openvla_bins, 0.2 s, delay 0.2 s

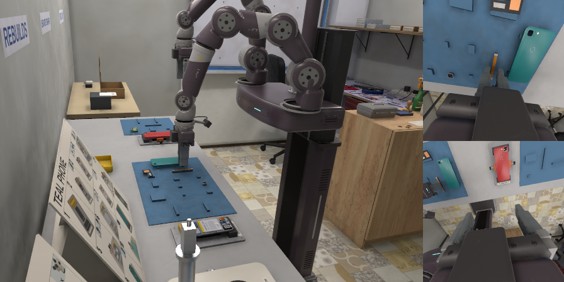R -114 -254 1359, -6 93 35, -32 -35 88, 94. L -100 70 1185, -7 93 35, -32 -35 88, 16. Base. Camera 534, 6 -93 -35

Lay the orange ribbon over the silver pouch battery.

128 128 128 128 128 128 255 128 132 130 128 128 128 44 128 128 128
